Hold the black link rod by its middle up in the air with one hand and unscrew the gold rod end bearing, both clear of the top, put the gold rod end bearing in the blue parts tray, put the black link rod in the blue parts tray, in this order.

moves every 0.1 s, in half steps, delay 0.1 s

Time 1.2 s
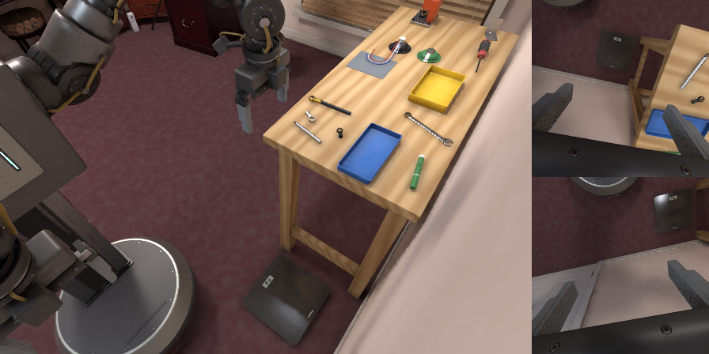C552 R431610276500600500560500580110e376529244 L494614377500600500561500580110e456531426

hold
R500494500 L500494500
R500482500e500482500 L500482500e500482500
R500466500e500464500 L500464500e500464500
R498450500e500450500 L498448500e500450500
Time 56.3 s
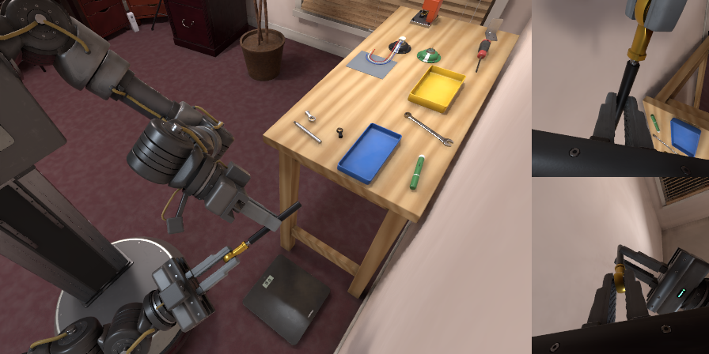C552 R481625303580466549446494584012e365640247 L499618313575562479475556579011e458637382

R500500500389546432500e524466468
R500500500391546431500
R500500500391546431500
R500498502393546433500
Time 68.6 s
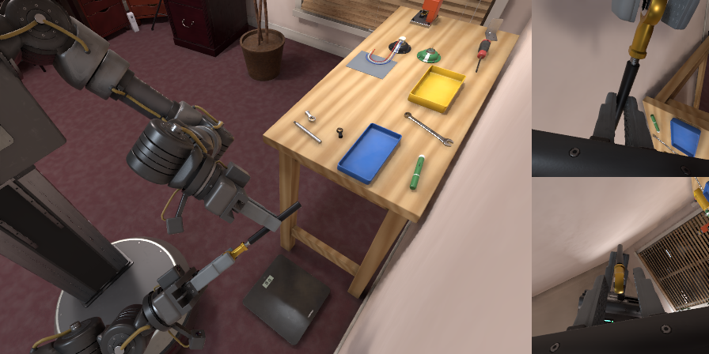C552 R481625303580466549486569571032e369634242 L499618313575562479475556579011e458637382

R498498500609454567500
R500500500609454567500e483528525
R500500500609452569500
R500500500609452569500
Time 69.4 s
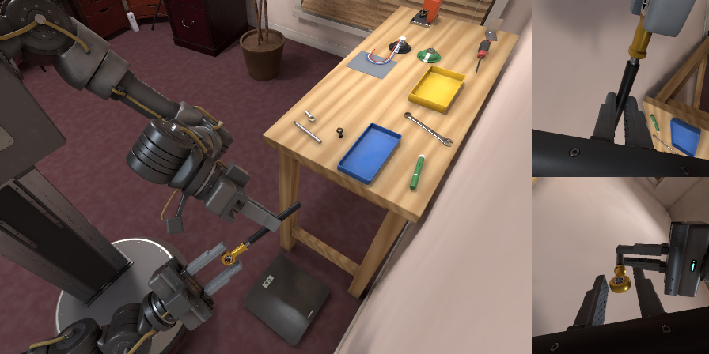C552 R481625303580466549446423533032e362645254 L499618313575562479475556579011e458637382

R500500500607454567500
R498500500609454567500
R498500500609454567500
R500500502609454569500
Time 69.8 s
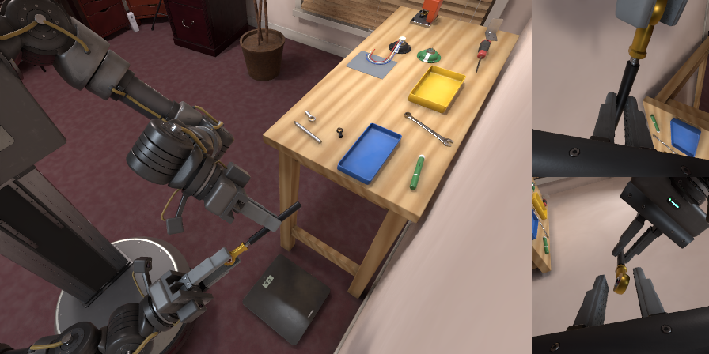C552 R481625303580466549487410458032e361648262 L499618313575562479475556579011e458637382

R500498500587462554500
R500498500549478531500
hold
hold
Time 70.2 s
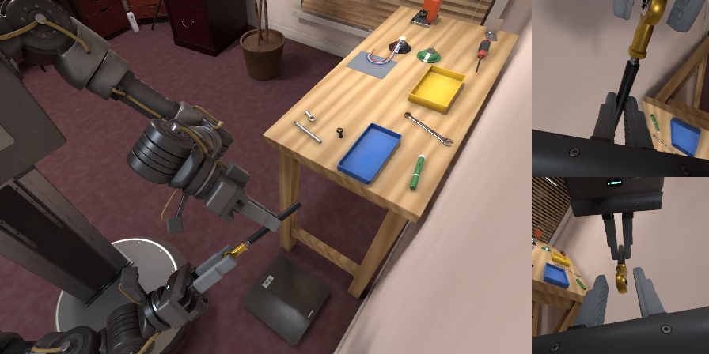C552 R481625303580466550518434427032e361649267 L499618313575562479475556579011e458637382

hold
R500500500500500498468
hold
hold
hold
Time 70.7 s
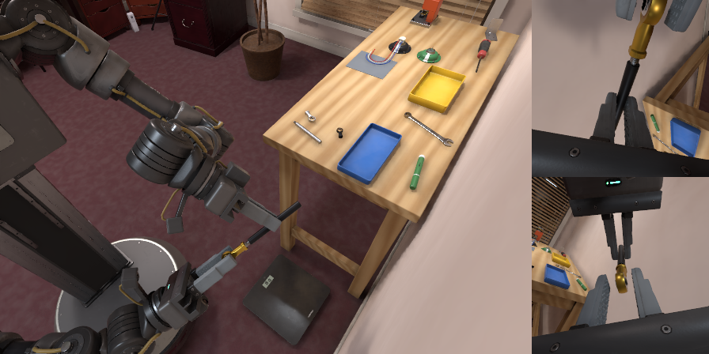C552 R481625303580466550517434427014e361649267 L499618313575562479475556579011e458637382

R498500502
hold
R498500502493502497500
R498500500460516476500e498496476
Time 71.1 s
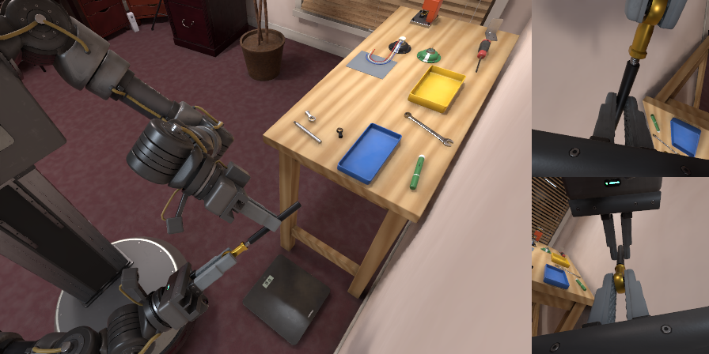C552 R481625303580466549517434427012e361649267 L499618313575562479475556579011e458637382

R498500500422532453500
R498500500398544436500
R500500500391546431500
R500500500391546433500e507480450
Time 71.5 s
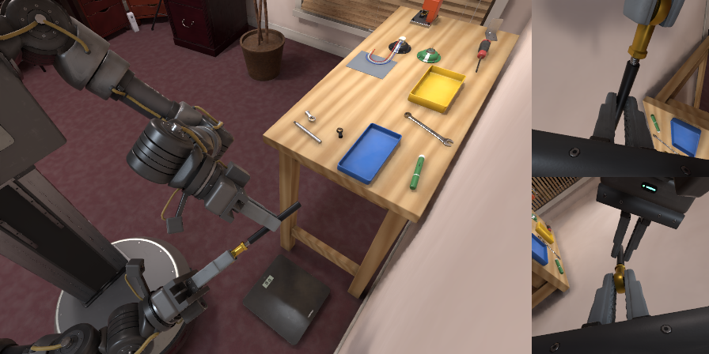C552 R481625303580466549480407469012e361647260 L499618313575562479476556579011e458637382

R500498500391546433500
R498500500391546433500
R498500500391546431500
R498500502391546431500
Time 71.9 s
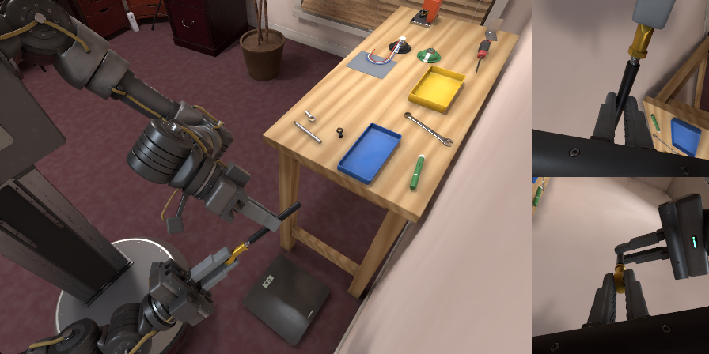C552 R481625303580466549444430544012e363643252 L499618313575562479475556579011e458637382

R500498502391544431500
R500498500389546432500e520468461
R500498500391546433500
R498500500391546431500
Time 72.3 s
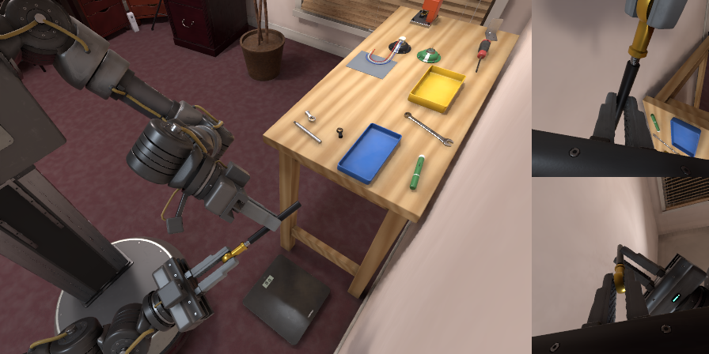C552 R481625303580466549450506586012e366638245 L499618313575562479475556579011e458637382

R498500500391546431500
R500500502391544433500
R500498502391546433500e527462478
R500498500391546433500
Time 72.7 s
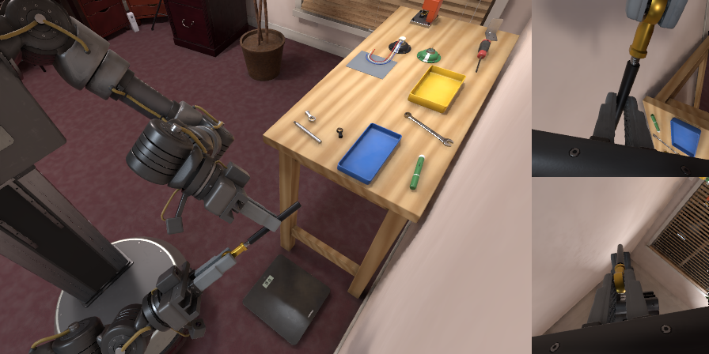C552 R481625303580466549493577564012e370632241 L499618313575562479475556579011e458637382

R498500500391546431500
R500500500391546431500
R500498502391544431500
R500498502391546431500e531462493
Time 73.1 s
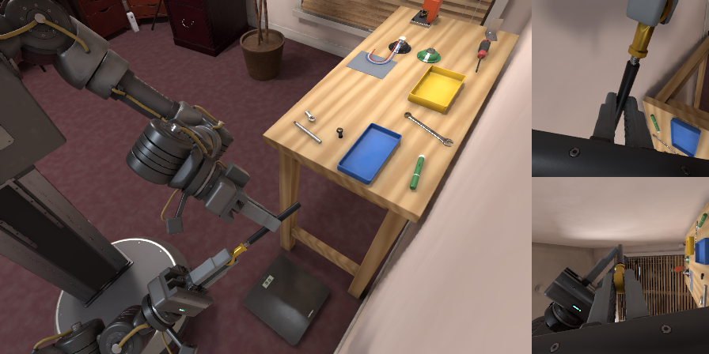C552 R481625303580466549542590494012e375626238 L499618313575562479475556579011e458636382

R498498500391546431500
R498498500393546431500
R498498500391546431500
R498498500391546431500
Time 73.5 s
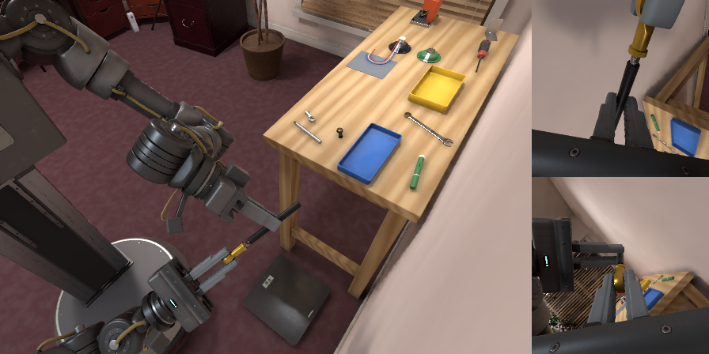C552 R481625303580466549559536428012e380619237 L499618313575562479475556579011e458637382

R498500500391546431500e529464506
R498500500391544433500
R498500500398542436500
R498498500431528458500
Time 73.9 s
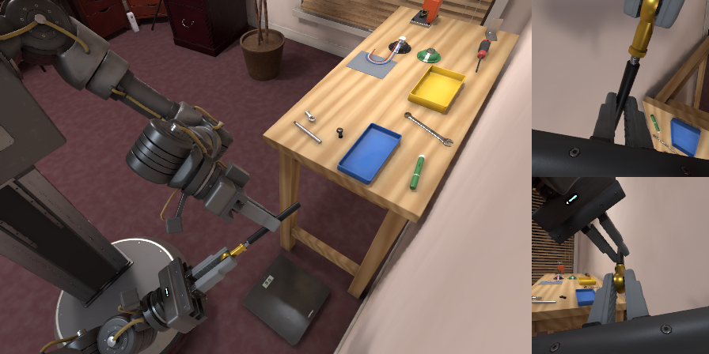C552 R481625303580466549532454417012e385613238 L499618313575563479475556579011e458637381

R498500500468512478500
hold
hold
hold
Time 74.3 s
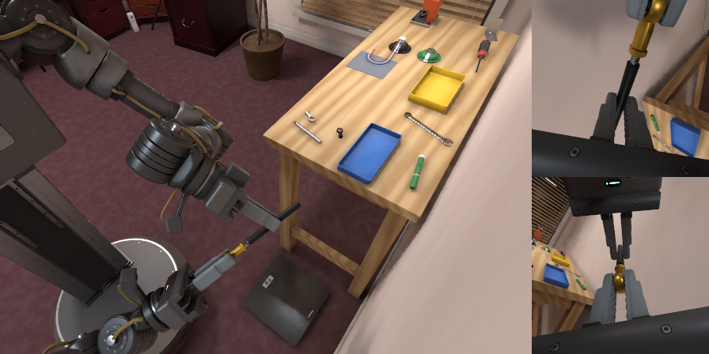C552 R481625303580466549517434427012e386612239 L499618313575563479475556579011e458637382

R496500501500500500520
hold
hold
hold
hold
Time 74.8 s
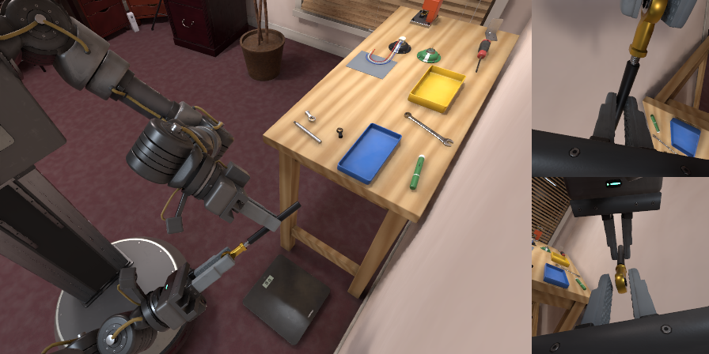C552 R480625303580466549517433427032e386612239 L499618313575562479475556579011e458637382

hold
R500498500522490513500
R500498500560474538500
R500500500591460557500e481522493
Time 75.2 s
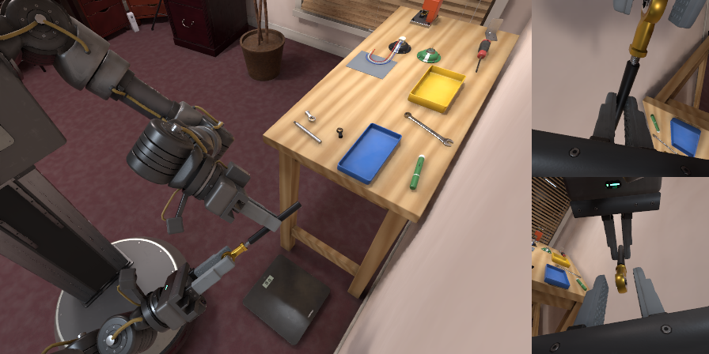C552 R480625303580466550523441423032e385613238 L499618313575562479475556579011e458637382

R500500498607454567500
R500500500609454569500
R500498500607454569500
R498500500607454569500e473530496
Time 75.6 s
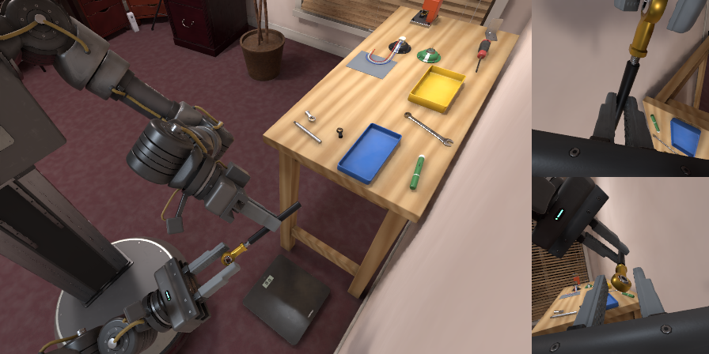C552 R480625303580466550557517420032e380619237 L499618313575562479475556579011e458637382

R498500500609454569500
R500500500609454567500
R500500498609454567500
R500500500609454567500e475532508
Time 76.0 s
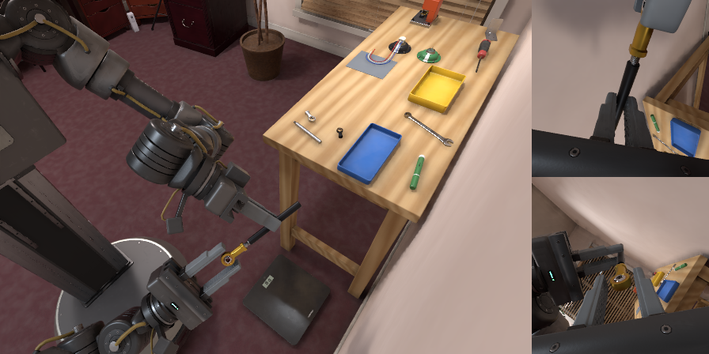C552 R480625303580466550551583476032e375626238 L499618313575562479475556579011e458637382

R498500500607454569500
R500498500609454569500
R500500500607454569500
R500500500609454567500
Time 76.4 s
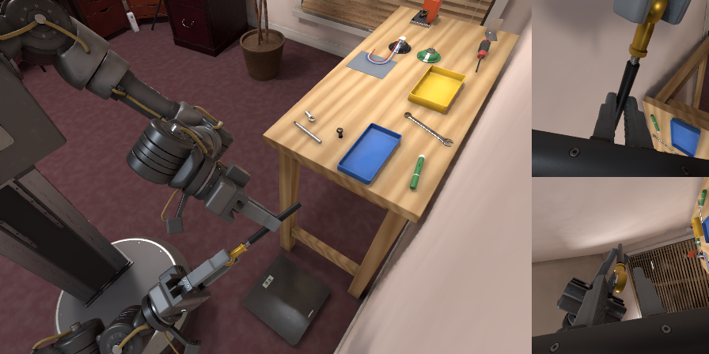C552 R481625303580466549506586550032e370632240 L499618313575562479475556579011e458637382

R498500500609454567500e479528519
R498500500609454569500
R500498500607454567500
R500500500609452569500
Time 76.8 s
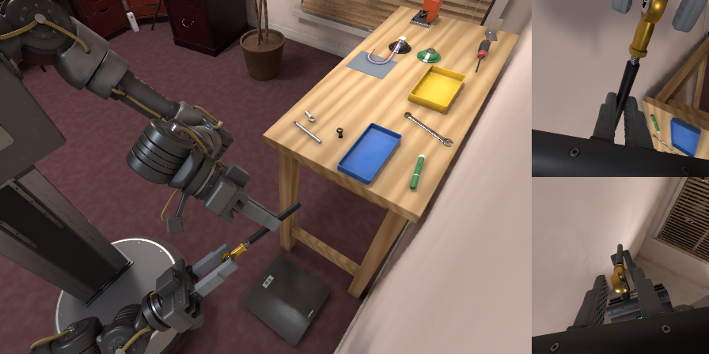C552 R480625303580466549457525587032e366638245 L499618313575562479475556579011e458637382

R500500500609454567500
R500498500609452569500
R500500500609454569500e487524532
R500498500609454567500
